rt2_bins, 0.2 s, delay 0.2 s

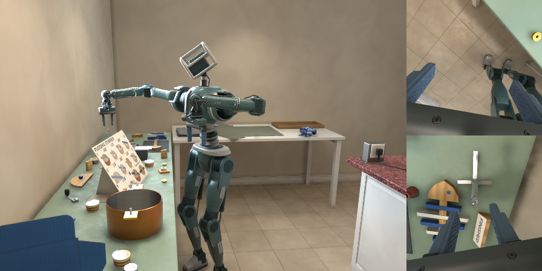R 441 -591 215, -1 0 -100, 99 -15 -1, 44. L 351 372 263, -1 0 -100, 0 -100 0, 110. Base. Camera 1287 1679 654, -58 -78 -22, -80 60 1

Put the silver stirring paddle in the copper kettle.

0 127 128 117 128 128 128 152 128 128 128 128 128 128 0 128 128 128
